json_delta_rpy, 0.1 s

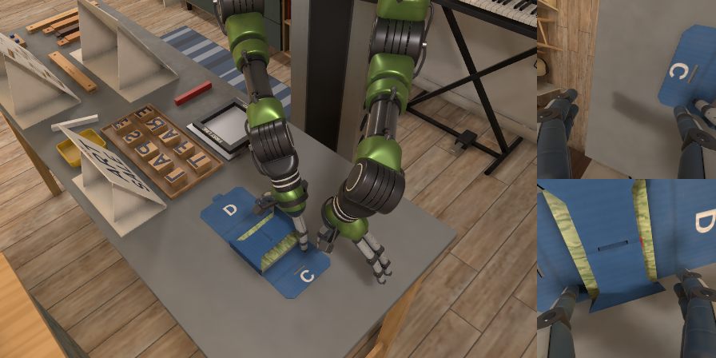R 448 144 26, -6 -14 -99, -40 -90 15, 126, tips 0 -75 145, 12 74 147, -12 73 147. L 495 326 78, 3 24 -97, -13 -96 -24, 126, tips 0 75 145, 12 -74 147, -12 -74 147. Base. Camera 970 445 845, -56 -37 -74, -51 86 -3

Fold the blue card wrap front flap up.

{"left": {"position": {"x": 2.6, "y": 14.3, "z": -8.0}}}
